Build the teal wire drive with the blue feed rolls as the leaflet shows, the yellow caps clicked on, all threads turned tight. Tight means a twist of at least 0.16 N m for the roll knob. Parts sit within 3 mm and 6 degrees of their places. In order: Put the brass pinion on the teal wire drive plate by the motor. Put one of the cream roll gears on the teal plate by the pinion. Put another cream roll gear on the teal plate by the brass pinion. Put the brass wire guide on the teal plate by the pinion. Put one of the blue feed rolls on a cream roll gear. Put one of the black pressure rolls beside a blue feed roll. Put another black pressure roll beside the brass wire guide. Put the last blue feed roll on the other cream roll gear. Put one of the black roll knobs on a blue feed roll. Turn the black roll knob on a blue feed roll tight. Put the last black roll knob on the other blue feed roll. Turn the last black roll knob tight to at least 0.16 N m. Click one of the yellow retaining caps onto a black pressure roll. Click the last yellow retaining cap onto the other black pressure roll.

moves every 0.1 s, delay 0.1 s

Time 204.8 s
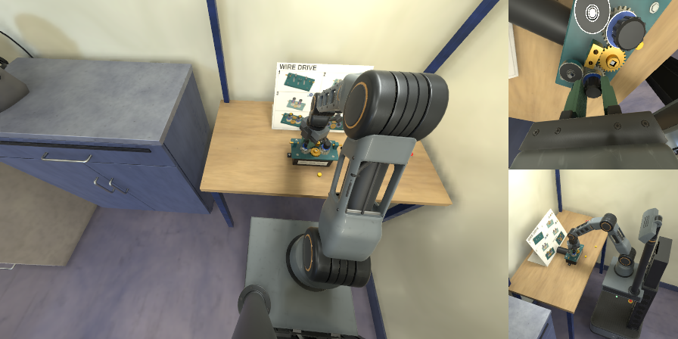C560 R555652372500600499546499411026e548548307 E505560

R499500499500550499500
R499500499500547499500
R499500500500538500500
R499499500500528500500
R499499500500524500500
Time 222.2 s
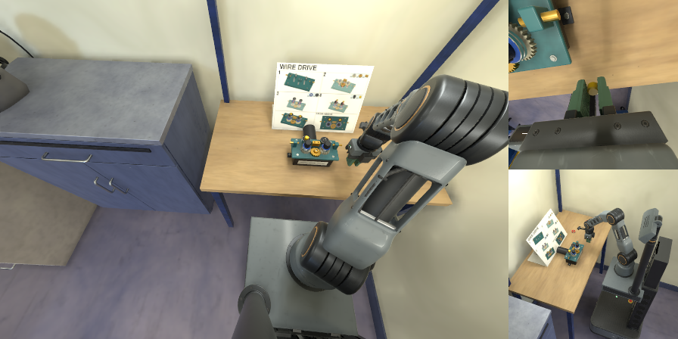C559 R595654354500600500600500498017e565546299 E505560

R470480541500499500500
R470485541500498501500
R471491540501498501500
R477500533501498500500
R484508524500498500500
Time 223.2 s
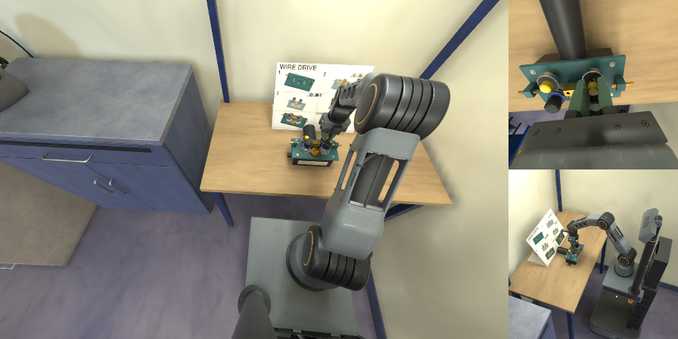C559 R576652380500600499600500502017e557553313 E505560

hold
R500501500
R500503500
R500504500
R500504500
R500504500
R500504500
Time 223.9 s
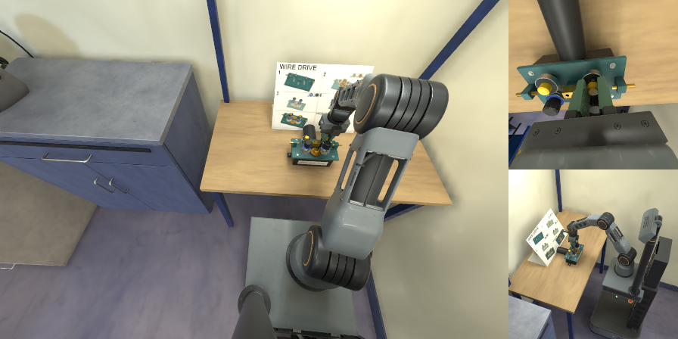C559 R576653380500600499600500502017e558554313 E505560

R500505500
R500505500
R500504500
R500506500
R500507500
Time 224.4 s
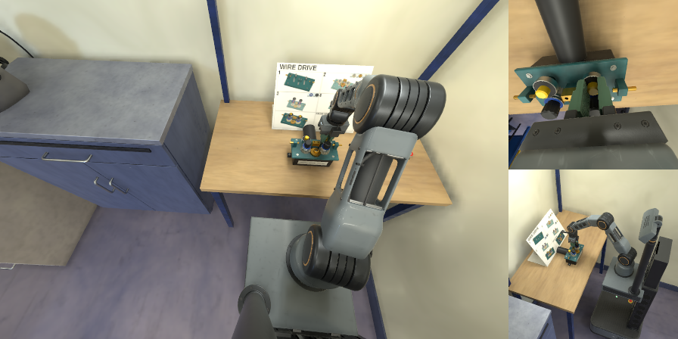C559 R576655381500600500600500502017e558554314 E505560

hold
hold
R500503500
R500499500
R500499500500500500500
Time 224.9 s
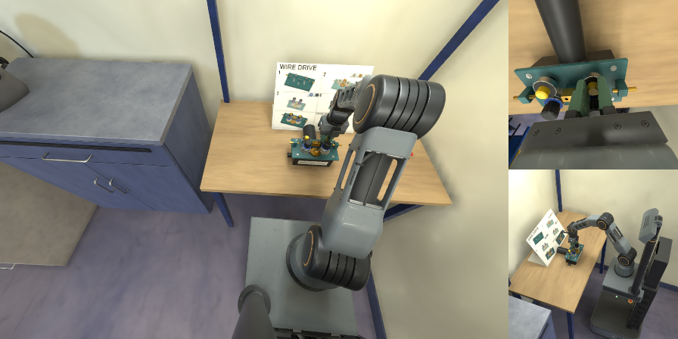C559 R576655381500600500600500502017e558554314 E505560

hold
hold
R500499500500500500510
R500498500500500500508
hold
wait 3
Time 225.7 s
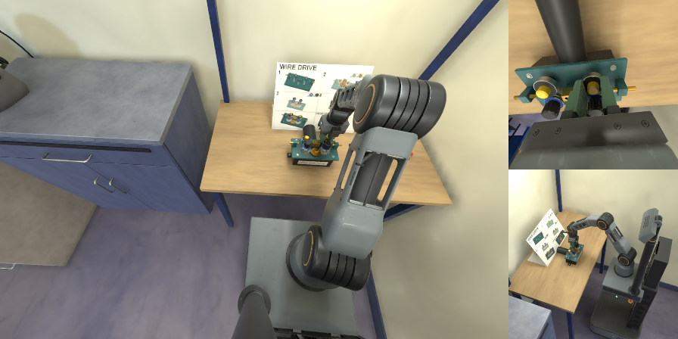C559 R576654381500600500600500502025e558554314 E505560

hold
hold
R500492499
R500481499500500500535
R499469497
R498462494
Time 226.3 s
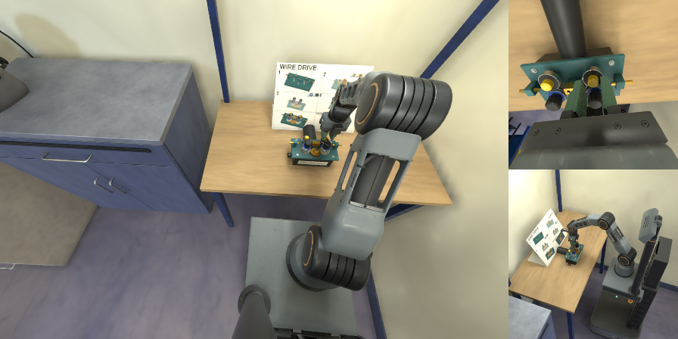C559 R576649380500600500600500502025e557553312 E505560

R497459488
R496460483
R495467481
R495477481
R495488484
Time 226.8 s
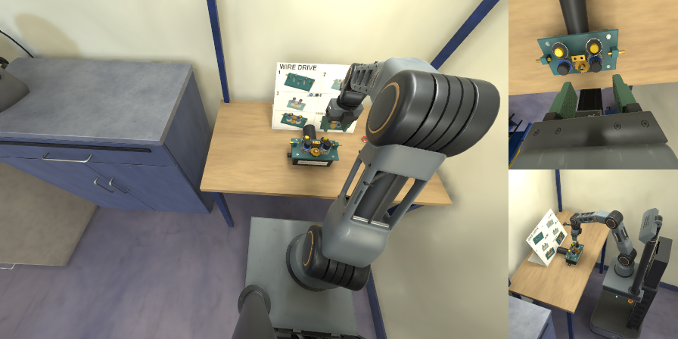C559 R574628373500600500600500502060e554543299 E505560

R497498489
R498502495
hold
R500500500
hold
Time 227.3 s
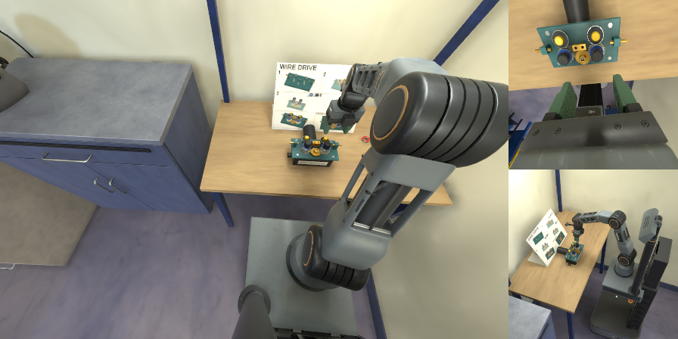C559 R573627368500600500600500502060e552541294 E505560

hold
hold
hold
hold
hold
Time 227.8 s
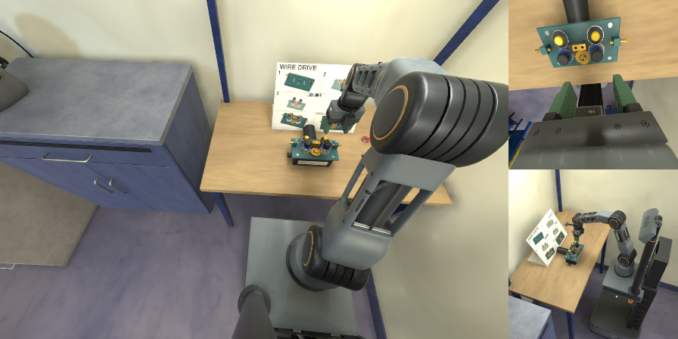C559 R573627368500600500600500502060e552541294 E505560

done
